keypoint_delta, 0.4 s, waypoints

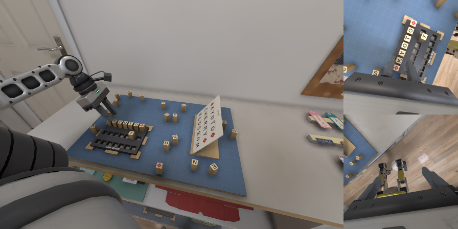R 286 168 11, 0 100 0, 80 0 -60, 110. L -240 346 406, 38 92 -2, -6 0 -100, 30. Base. Head 37 40. Camera 432, 0 65 76, 100 0 0

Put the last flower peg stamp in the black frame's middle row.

R500500500 L594493444475515530427515521 B500500500
